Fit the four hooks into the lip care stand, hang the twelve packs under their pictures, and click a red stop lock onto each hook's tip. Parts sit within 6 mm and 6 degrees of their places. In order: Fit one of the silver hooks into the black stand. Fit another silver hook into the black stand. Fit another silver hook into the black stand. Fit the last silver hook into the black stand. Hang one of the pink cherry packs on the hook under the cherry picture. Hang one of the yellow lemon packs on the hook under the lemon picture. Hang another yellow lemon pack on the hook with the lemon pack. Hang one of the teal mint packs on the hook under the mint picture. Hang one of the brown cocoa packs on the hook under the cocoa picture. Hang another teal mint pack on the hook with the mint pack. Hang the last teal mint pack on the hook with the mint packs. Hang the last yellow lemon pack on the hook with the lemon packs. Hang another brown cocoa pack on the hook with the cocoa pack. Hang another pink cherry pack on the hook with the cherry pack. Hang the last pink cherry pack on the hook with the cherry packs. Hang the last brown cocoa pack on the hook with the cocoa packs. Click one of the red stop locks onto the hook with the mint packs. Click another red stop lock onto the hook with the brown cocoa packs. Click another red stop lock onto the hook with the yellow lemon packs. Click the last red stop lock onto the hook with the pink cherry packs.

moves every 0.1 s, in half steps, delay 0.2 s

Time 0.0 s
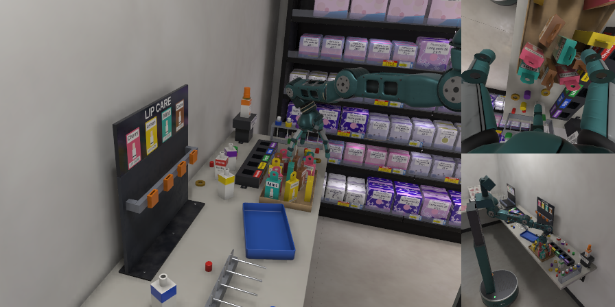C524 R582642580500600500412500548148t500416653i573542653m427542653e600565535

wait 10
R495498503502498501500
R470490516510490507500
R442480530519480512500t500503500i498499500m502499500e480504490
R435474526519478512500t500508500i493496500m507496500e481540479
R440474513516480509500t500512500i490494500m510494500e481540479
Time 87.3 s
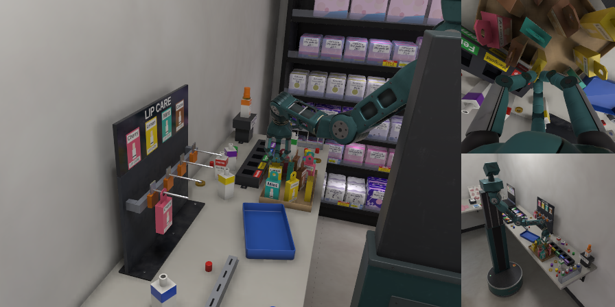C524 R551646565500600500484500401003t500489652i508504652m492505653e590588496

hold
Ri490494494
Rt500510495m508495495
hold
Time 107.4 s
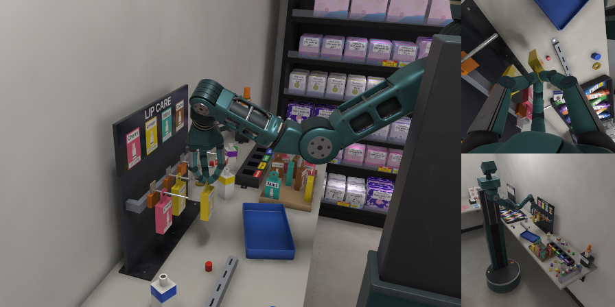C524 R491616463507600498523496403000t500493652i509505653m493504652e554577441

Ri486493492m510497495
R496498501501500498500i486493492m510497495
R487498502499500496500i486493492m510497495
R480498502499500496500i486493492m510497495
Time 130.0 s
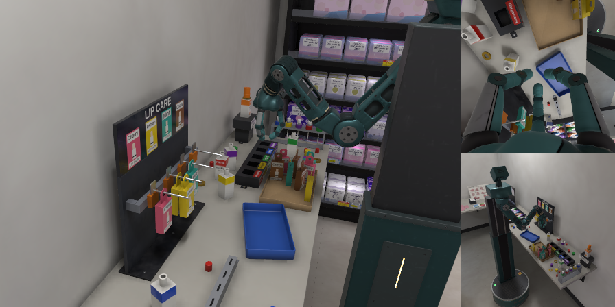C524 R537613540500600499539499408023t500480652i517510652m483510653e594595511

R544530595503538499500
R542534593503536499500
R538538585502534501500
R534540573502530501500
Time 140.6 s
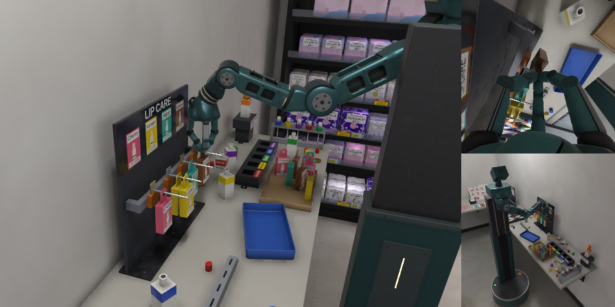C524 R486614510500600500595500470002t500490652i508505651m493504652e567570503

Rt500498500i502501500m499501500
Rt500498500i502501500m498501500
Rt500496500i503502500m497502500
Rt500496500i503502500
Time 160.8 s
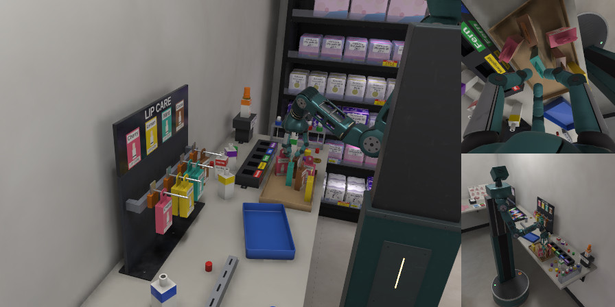C524 R566644572501600500529500404023t500480653i517510653m483510653e621605516

R500504500
hold
hold
Rt500504500i497498500m503498500
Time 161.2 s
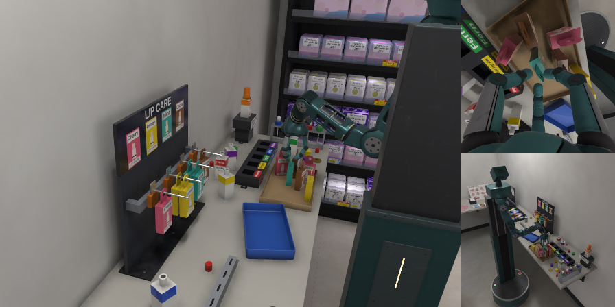C524 R566646572500600500529500404023t500480653i517510653m483510653e621605515

Rt500506500i495497500m505497500
Rt500506500m505497500
Rt500506500i495497500m505497500
Rt500506500i495497500m505497500
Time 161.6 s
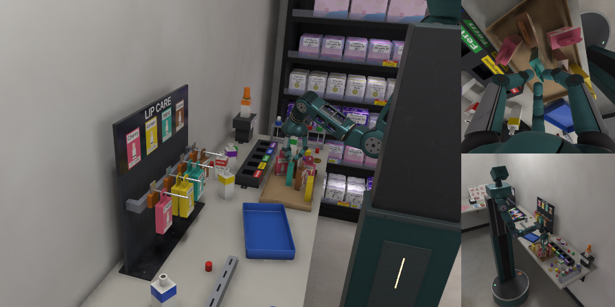C524 R566646572500600500529500404014t500485653i513508653m487508653e621605515

Rt500506500i495497500m505497500
Rt500506499i495497499m506497499
Rt500502498i497498498m503498498
Rt500504497i492496495m506497496
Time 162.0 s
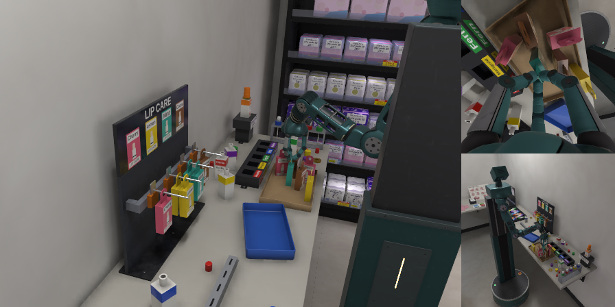C524 R566646572500600500529500404003t500491653i510506654m492505653e621605515

Rt500507496i488493493m509495494
Rt500509496i487492492m511494494
hold
Rm510495494
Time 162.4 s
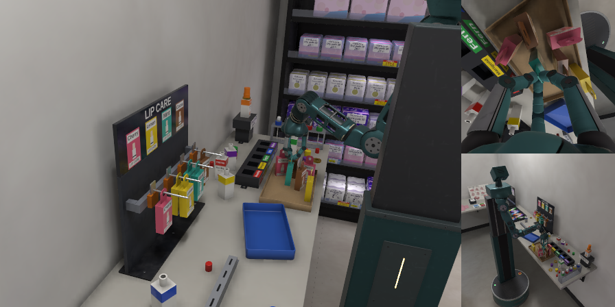C524 R566646572500600500529500404000t500493652i509505653m493504652e621605515

Ri488493493
hold
R500498500
R500492500
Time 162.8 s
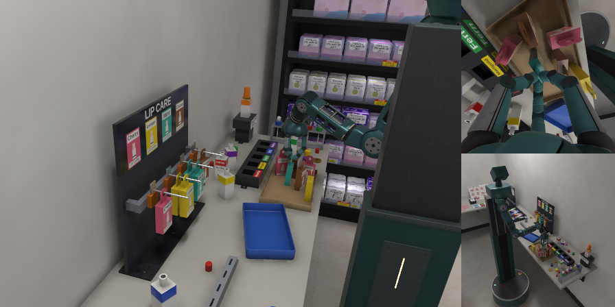C524 R566646572500600500529500404000t500493652i509505653m494504652e621605515

R500482500
R500470500
R500456500
R500440500
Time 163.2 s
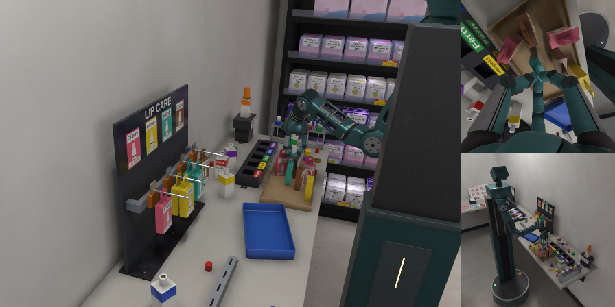C524 R566642572500600500529500404000t500493652i509505653m494504652e621605516

R500426500
R500416500i488492492m510496494
R496412499i488492492m510496494
R483420486i488492492m510496494
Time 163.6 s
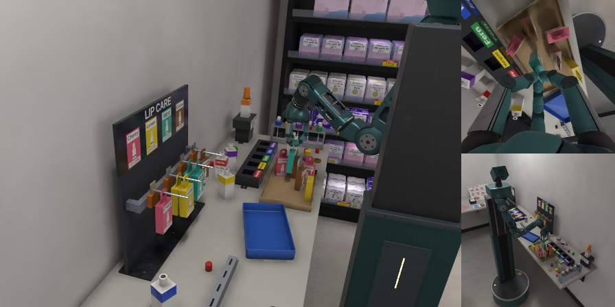C524 R566627572499600500529500404000t500493652i509505653m494504652e616603519

R465434470m510496495
R447448456499502497500i488492493m510496495
R435460446t501507496i488492493m510496495
R425470437t501507496i488492492m510496494
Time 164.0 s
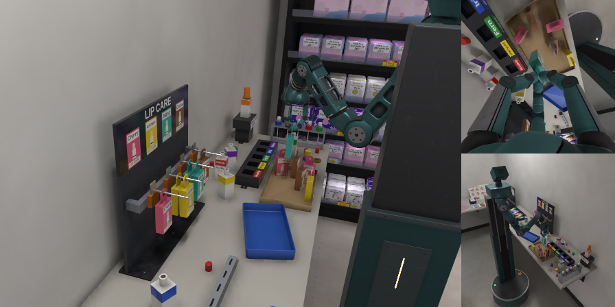C524 R561614568500600500529500404000t500493652i509505653m493504652e609600522

R419480431498502499500t501507496i488492492m510496494
R416488428499504497500t501507496i488492492m510496494
R416492426t501507496i488492492m510497494
R418498426499502497500t501507496i488492492m510497494
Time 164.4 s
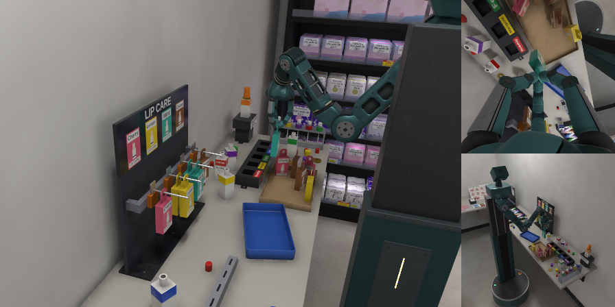C524 R543608552502600499527499404000t500493652i509505653m494504652e593593518

R420502429499502497500i488492493m510497495
R425504433499502496500t501507496i488492492m510497495
R436504438499502496500t501507496i488492492m510497495
R449504449499502497500t501507497i488492493m510497495
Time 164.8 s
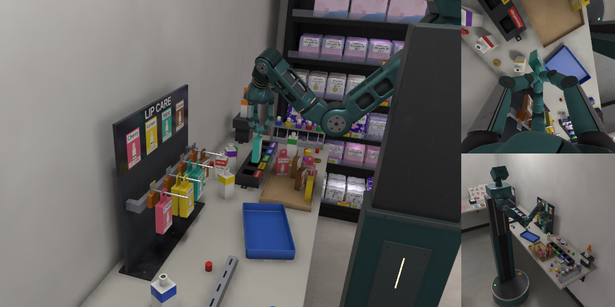C524 R525608537505600499525498403000t500493652i509505652m493504652e582586511

R462504461499500497500t501507497i488492493m510497495
R479502479499500497500t501507496i488492492m510497495
R494500494t501507496i488492492m510497495
R500500500t501507496i488492492m510497495
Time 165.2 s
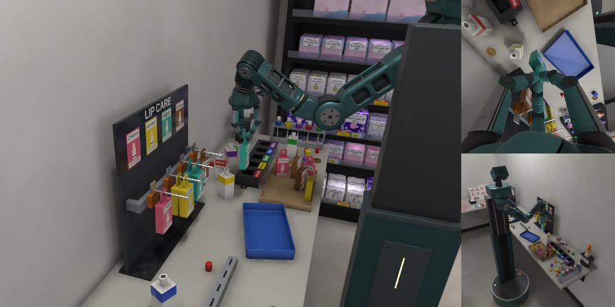C524 R517609528508600498524496403000t500493652i509505653m493504652e576580507

Rt501507496i488492492m510497495
Rt501507496i488492492m510497495 B499500500
Rt501507496i488492492m510497495 B492500500
R500500500t501507496i488492492m510497495 B480500499
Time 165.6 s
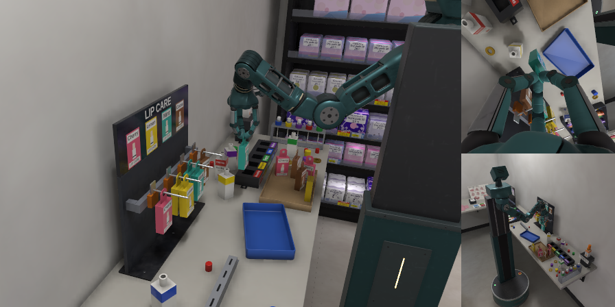C524 R517609528507600498524496403000t500493652i509505652m493504652e576580507

Rt501507497i488492492m510497495 B465500498
Rt501507497i488492492m510497495 B453500497
Rt501507496i488491492m509498495 B444500497
Rt501507496i488491492m509498495 B440500497
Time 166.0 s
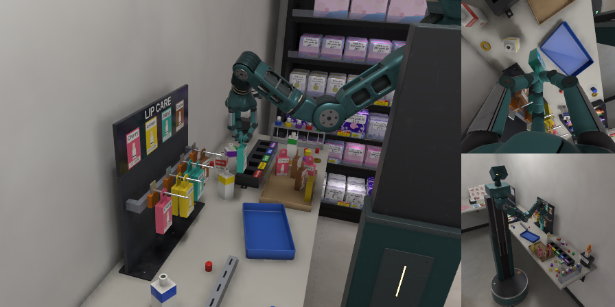C524 R514609517507600497524496403000t500493652i509505652m493504652e572580495

Rt501507496i488491492m509498495 B439500497
Rt501507496i488491492m509498495 B444500497
Rt501507497i487491493m509498496 B452500497
Rt501507497i487491492m509498496 B463500498
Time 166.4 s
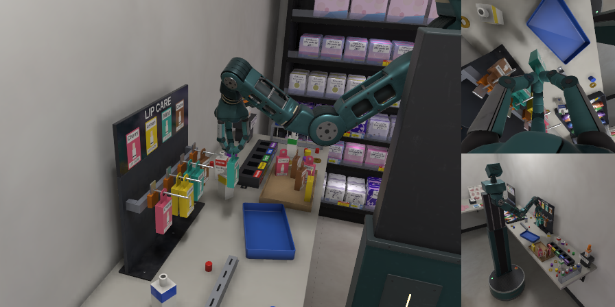C524 R506609492507600498523496403000t500493652i509505652m493504652e565580471

Rt501507497i487491492m509498496 B476500499
Rt501507496i487491491m510498495
Rt501507496i487491491m510498495
Rt501507496i487491491m510498495
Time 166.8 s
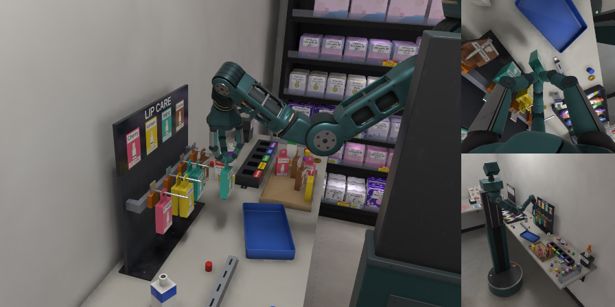C524 R503609481508600498523497403000t500493652i509505653m493504652e562580460

Rt501507497i487491492m509498496
Rt501507497i487491492m509498496
Rt501507497i487491492m509498496
Rt501507496i487491491m510498495
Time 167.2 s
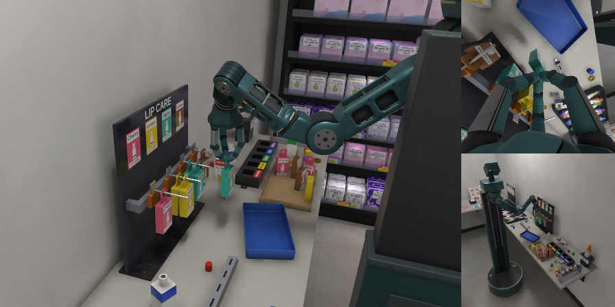C524 R504609484507600498523496403000t500493652i509505653m493504652e562580461

Rt501507496i487491491m510498495
Rt501507496i487491491m509498495
Rt501507497i487491492m509498496
R497506501t501507497i487491492m509498496
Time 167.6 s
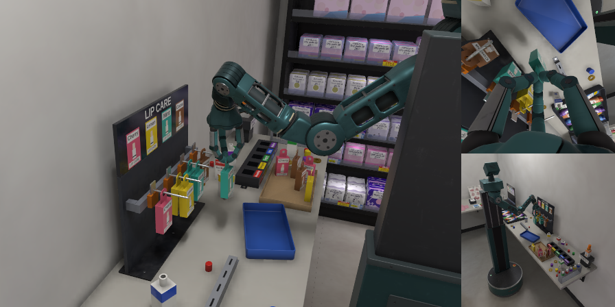C524 R504609483507600498523496403000t500493652i509505652m493504652e562580460

R481526500t501507497i487491492m509499496
R470542503t501507496i487491491m509498495
R471530506t501507496i487491491m509499495
R481512507t501507496i487491492m509499496
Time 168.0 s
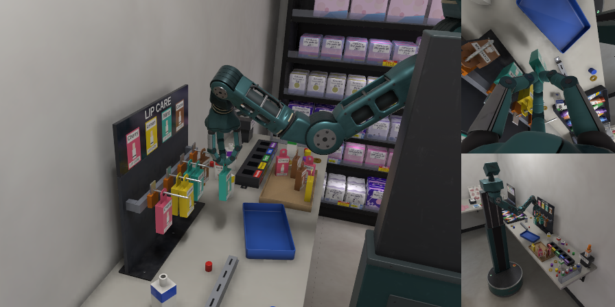C524 R500614483508600498523496403000t500493652i509505653m493504652e561579461

Rt501507496i487491492m509499496
Rt501507497i487491492m509499496
Rt501506497i487491492m509499496
Rt501506497i487491492m509499496
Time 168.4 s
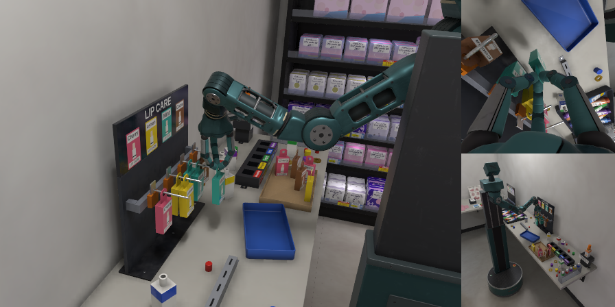C524 R498616484507600498523496403000t500493652i509505653m493504652e560578461

Rt501507496i487491491m509499496
Rt501507496i487491491m509499496
Rt501507496i487491491m509499496
Rt501506497i487491492m509499496
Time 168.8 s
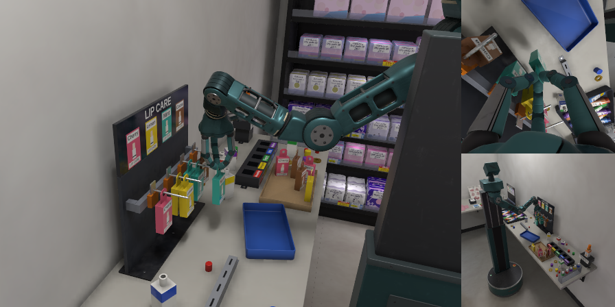C524 R498616484507600498523496403000t500493652i509505652m493504652e560578461

R498498499t501506497i487491492m509499496
R491498503501498503500t501506497i487491492m509499496
R484496505501496504500t501507496i487491491m509499496
R483498507t501507496i487491491m509499496
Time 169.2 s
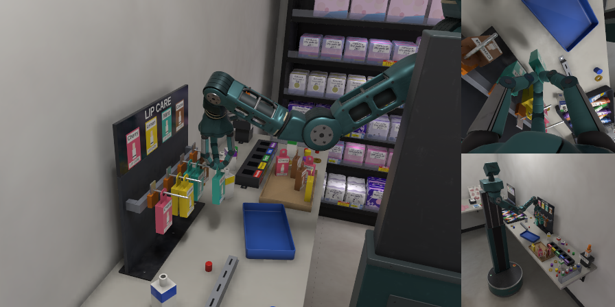C524 R497615484507600498524497403000t500493652i509505653m493504652e560577461

R486498506499498502500t501506496i487491491m509499496
R486498504t501506497i487491492m509499496
R484494503t501506497i487491492m509499496
R477496506t501507497i487491491m509499496
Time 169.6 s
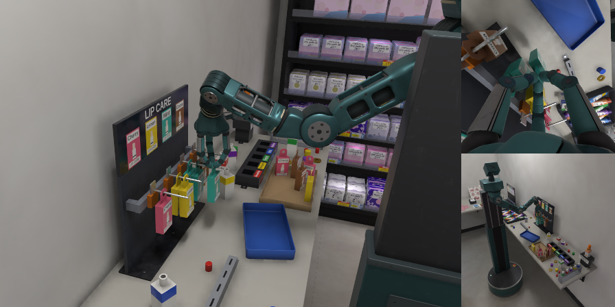C524 R494615485505600498525497403000t500493652i509505652m493504652e558575462

R472498508t501507497i487491491m509500496
R477500507t501507496i487491491m509500496
R484502505t501507496i487491491m509500496
Rt501506496i487491491m509500496
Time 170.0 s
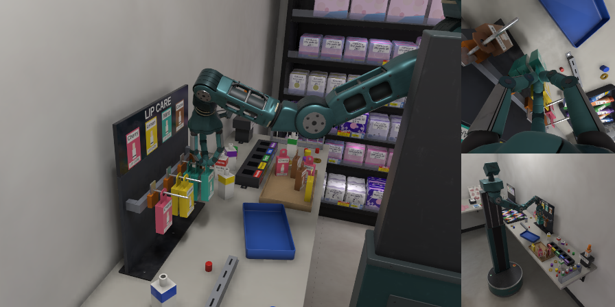C524 R489615487505600498525497403000t500493652i509505652m493504652e554569463

Rt501506497i487491492m509500496
Rt501506497i487491491m509500496
Rt501507497i487491491m509500496
Rt501505497i489493493m507500497
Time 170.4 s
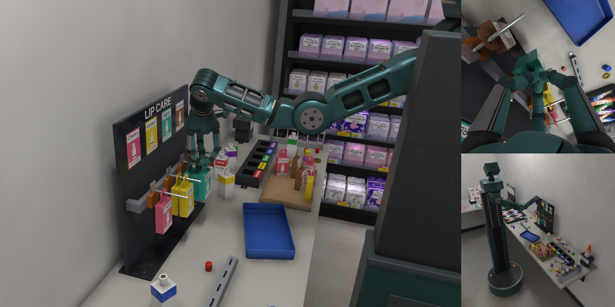C524 R488615487505600498525497403000t500493652i509505652m493504652e554568463

Rt500502499i496497498m503500499
Rt500499500i501500500m499500500
Rt500499500m499501500
Rt500498500i501501500m498501500
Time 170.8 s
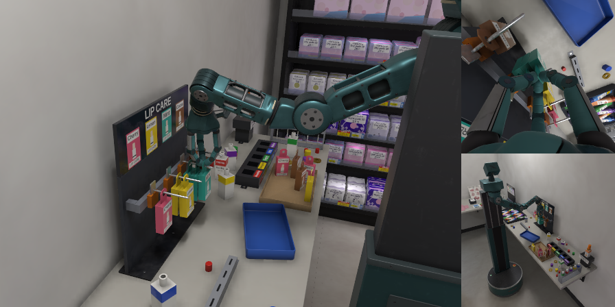C524 R488615487505600498525497403002t500492652i510506653m492504652e554568463

Rt500497500i502501500m498501500
Rt500496500i503502500m496502500
Ri503502500
Ri503502500m498501500
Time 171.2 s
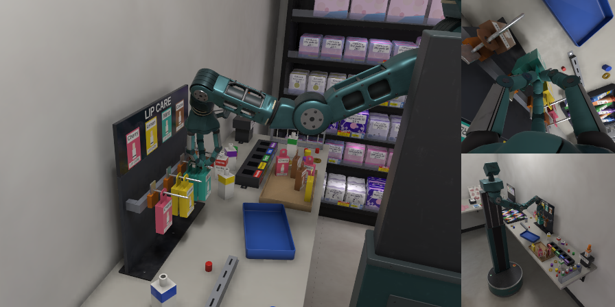C524 R488615487505600498525497403008t500488652i512507652m490506652e554569463

hold
Ri501500500
hold
Rt500499500i499499500
hold
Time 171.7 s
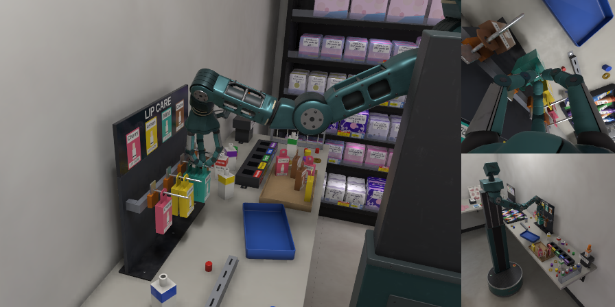C524 R488615487505600498525497403013t500487652i514508652m488507652e554569463

hold
R500492500
R500486500
R507478498m499500500
R518474495t500499500
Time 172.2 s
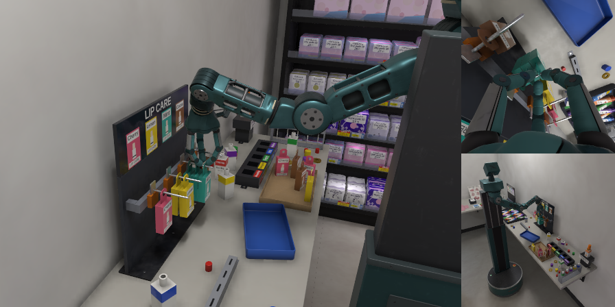C524 R488613487505600498525497403012t500486652i513508652m488507652e553568463

R546474487
R570478482t500497500i502501500m497502500
R586488491t500495500i504503500m495503500
R594494508500500500500
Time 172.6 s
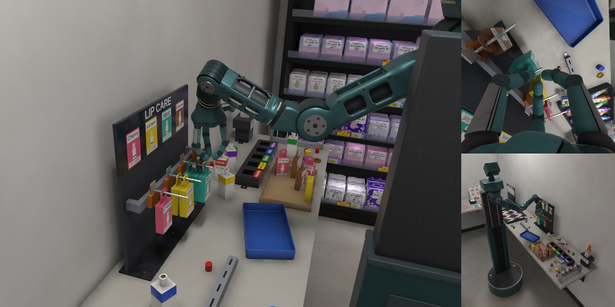C524 R496608485505600498525497403014t500484652i513508652m487508652e559576461

R594500527500500500500
R594504542500500500500
R595508553500500500500
R593510558502500501500
